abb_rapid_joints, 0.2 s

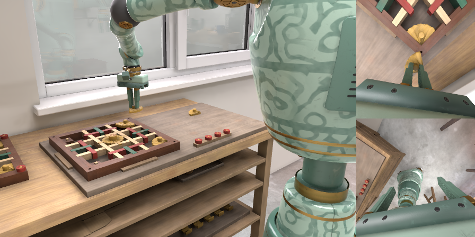R joints 98 47 -93 130 -122 107 -131, 346 -167 304, 0 0 -100, 0 -100 0, 110. L joints 72 64 -98 62 114 -71 -2, 448 549 95, 1 0 -100, 34 94 0, 14. Torso joints 406. Base. Camera -698 349 438, 94 2 -33, 2 -100 -1
T_ROB_R: MoveAbsJ [97.8,46.6,-92.7,129.5,-122.3,107.5,-131.4], vmax, fine, tool0;
T_ROB_R: g_MoveTo 110.0;
T_ROB_L: MoveAbsJ [72.2,64.0,-98.2,62.3,114.2,-71.2,-2.2], vmax, fine, tool0;
T_ROB_L: g_MoveTo 13.9;
Set_torso [405.8];
Set_base [0.0,0.0,0.0];

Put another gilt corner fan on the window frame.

T_ROB_L: MoveAbsJ [69.7,71.4,-97.4,64.9,116.0,-69.6,-1.6], vmax, fine, tool0;
T_ROB_L: g_MoveTo 0.0;
Set_base [0.1,0.0,0.0];
